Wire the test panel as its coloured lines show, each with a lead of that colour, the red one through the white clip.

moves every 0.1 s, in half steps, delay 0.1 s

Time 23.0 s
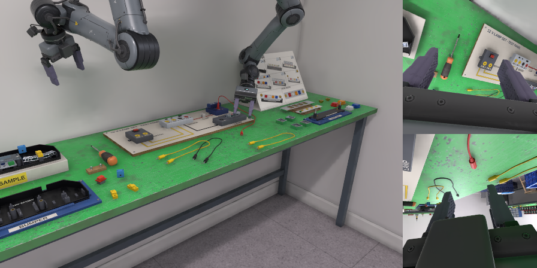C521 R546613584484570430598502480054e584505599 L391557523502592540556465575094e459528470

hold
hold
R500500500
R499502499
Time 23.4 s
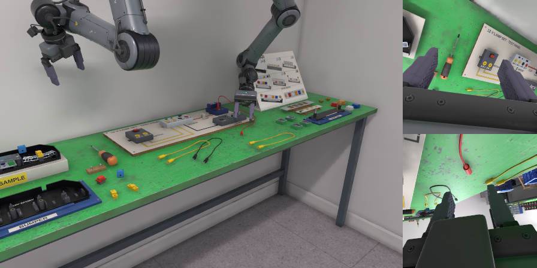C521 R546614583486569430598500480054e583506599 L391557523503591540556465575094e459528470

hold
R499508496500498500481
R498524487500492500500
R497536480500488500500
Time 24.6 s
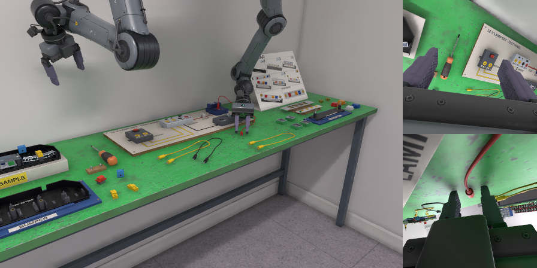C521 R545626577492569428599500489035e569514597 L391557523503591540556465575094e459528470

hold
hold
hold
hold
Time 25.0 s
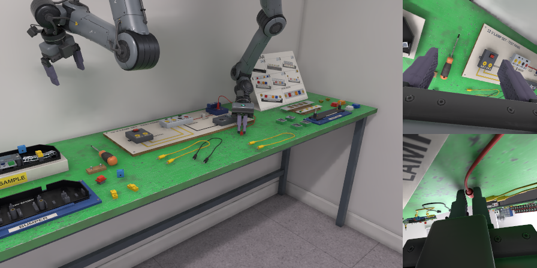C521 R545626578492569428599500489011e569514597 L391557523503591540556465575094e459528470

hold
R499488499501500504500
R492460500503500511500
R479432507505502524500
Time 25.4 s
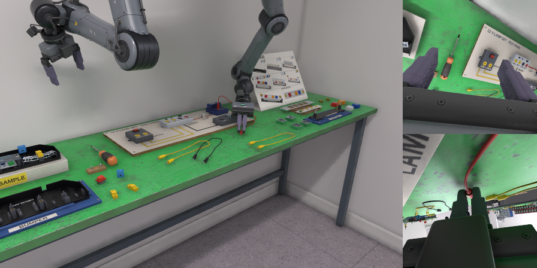C521 R544623577489570429599504489010e576511597 L391557522503591540556465575094e459529470

R462414516510502538500
R448420519516502546500
R441440521522504552500e576452485
R434460522532504553500
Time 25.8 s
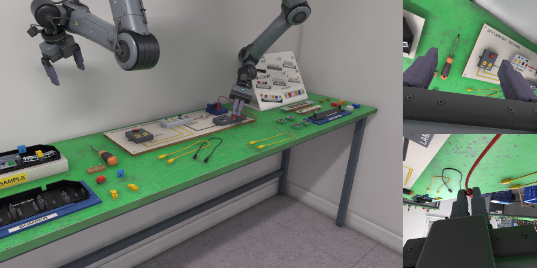C521 R534607582465571439592537490010e596500595 L391557523503591540556465575094e459529470

R434474525537504550500
R434486528543504545500
R434492531549504539500
R434494531556504532500
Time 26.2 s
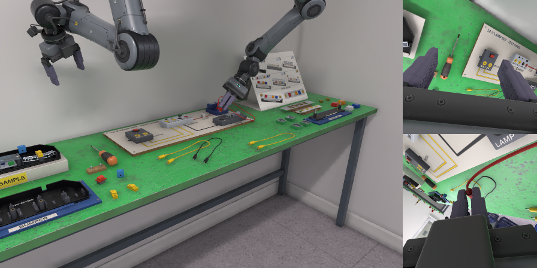C521 R521603587443571459577564503010e603497590 L391557523503591540556465575094e459529470

R437494530557504525500
R438496532560504516500
R440496533562504511500
R441496532562504502500
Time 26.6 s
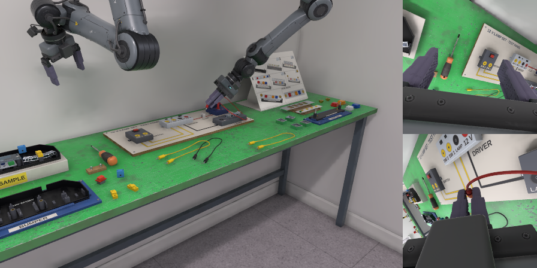C521 R507601594431572492567568531010e607498584 L391557523503591540556465575094e459529470

R442496530562504494500
R445500530561502487500e469544481
R445504530559502479500
R448516533555502472500
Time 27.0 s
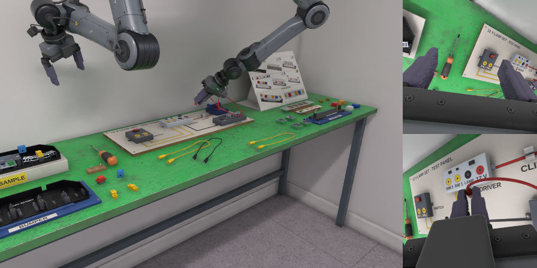C521 R493600602437571530571538559010e601508578 L391557523502591540556465575094e459528470

R455534529548504465500
R465544524539504468500
R475550517527502476500
R487542513514500483500
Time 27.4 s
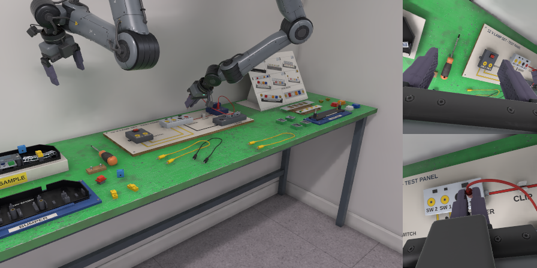C521 R486607607452572551577507563010e589519573 L391557523502592540556466575094e459528470

R496520507
R500504500501500499500
hold
hold
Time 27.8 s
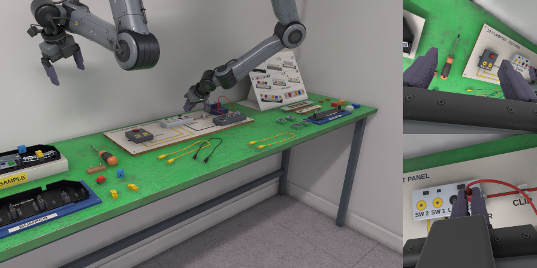C521 R485611608456572554577500563010e583523572 L391557523503591540556465575094e459528470

R499512499
R499522499
R500520497
R500512497
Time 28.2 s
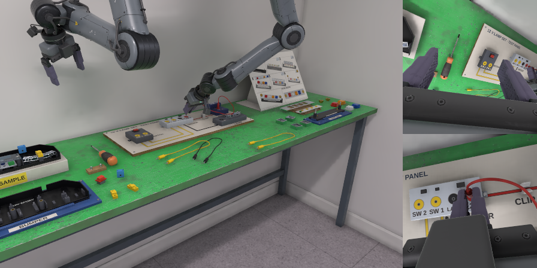C521 R485614608456572554577500563010e582524571 L391557523502591540556465575094e459528470

R500508497
R500508497
R503508497
R504508496
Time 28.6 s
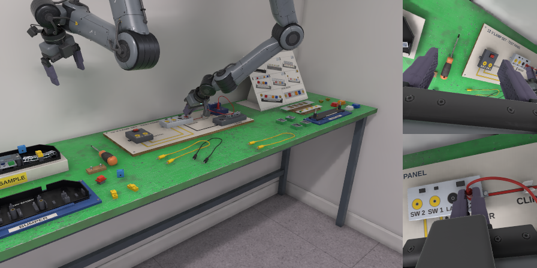C521 R485615608456571555577500563010e581524570 L391557523502591540556465575094e459528470

R506508497
R506508500e500498508
R503508500
R499508499
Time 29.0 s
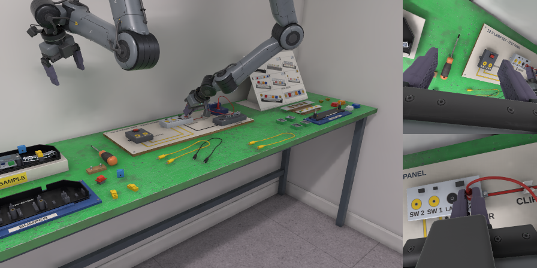C521 R485616608455571554577500563010e581524571 L391557523502591540556465575094e459528470

R499508496
R498508493
R501508493
R503510494
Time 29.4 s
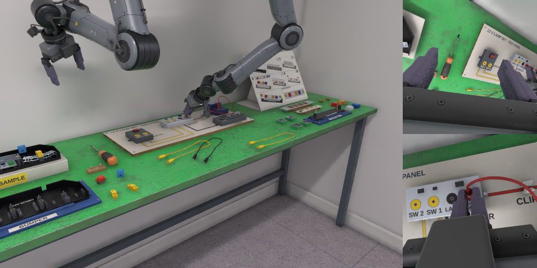C521 R485616608456571555578499563010e580525571 L391557523503591540556465575094e459528470

R504514493
R504518493
R506520491
R506524491
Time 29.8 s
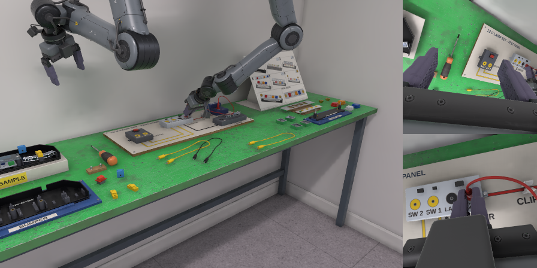C521 R485616608455570555578500563010e580525571 L391557523503591540556465575094e459528470

R507526490
R507522490
R507524490
hold
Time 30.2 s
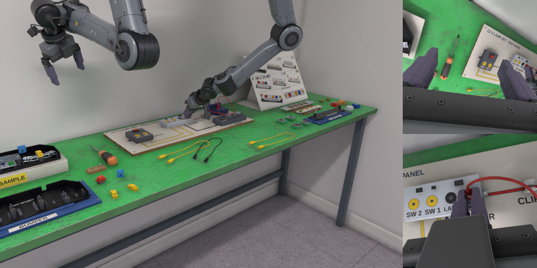C521 R485617608454569556578500563010e579525570 L391557523502591540556465575094e459528470

R506516491
R503510494
R501504496
R500500497
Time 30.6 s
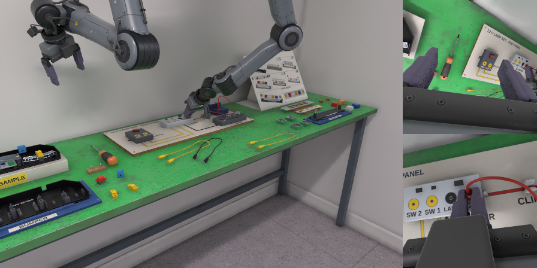C521 R485617608455571555577500563010e579525570 L391557523502591540556465575094e459529470

hold
hold
R500500497500500500513
hold
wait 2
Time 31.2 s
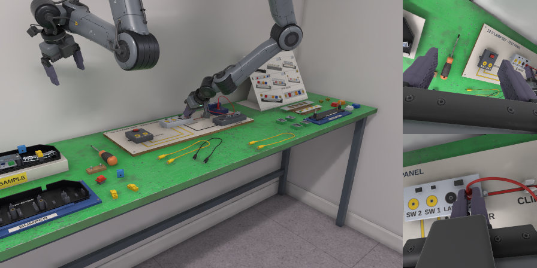C521 R485617608456572554577499563010e580525571 L391557523502591540556465575094e459528470

hold
hold
R507488493
R521470476
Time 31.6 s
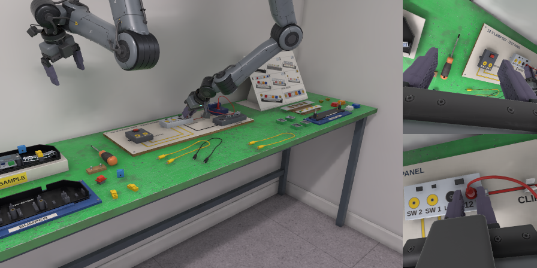C521 R485617608456572554577500563023e580525570 L391557523502591540556465575094e459528470

R539452463497500497500
R553436457493500493500e567460509
R563430470486500489500
R575434489477500483500
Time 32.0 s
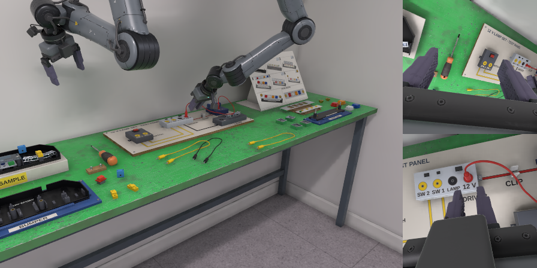C521 R494605599458575551577500563023e590519571 L391557522503591540556465575094e459528470

R576448508473500479504
R570470520474500478500
R563486528476500479500
R563492530476500479500
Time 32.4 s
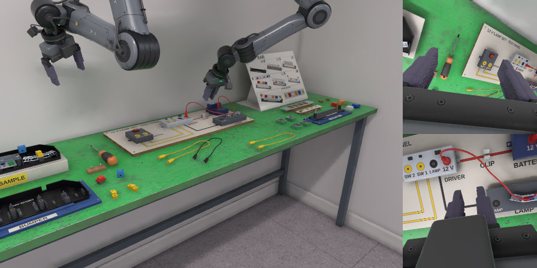C521 R510596601471589535577500563023e605505577 L391557523503591540556465575094e459528470

R564494532474500478500
R551496528479500482500
R527498515
hold
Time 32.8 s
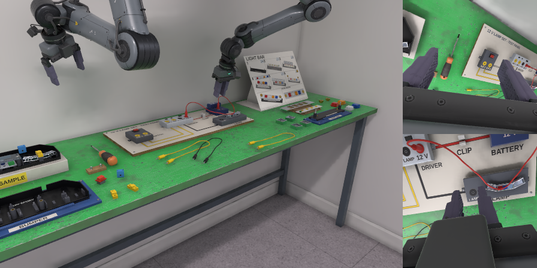C521 R522594607483596521577500564027e607499583 L391557523503591540556465575094e459528470

hold
hold
hold
hold
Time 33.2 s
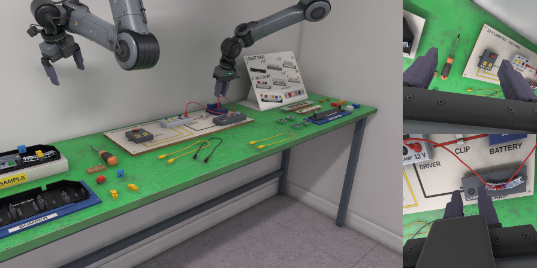C521 R522594607483596520577500564027e607499583 L391557523502591540556465575094e459528470

R501504501499494496500
R501508504497486492500
R502512510494476489500
R502518513493466485500e468512527
